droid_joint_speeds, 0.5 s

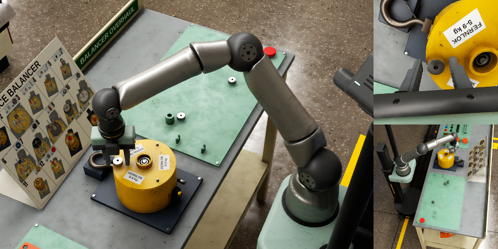R joints -160 -41 -115 87 -38 76 112, 551 197 1069, 0 0 -100, -89 -45 0, 42. Torso joints 524. Camera -28 951 2236, 29 -60 -74, -91 -42 -1

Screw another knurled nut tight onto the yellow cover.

[0.14, 0.06, 0.13, -0.06, 0.04, 0.15, -0.31, 0.62, 0.000]
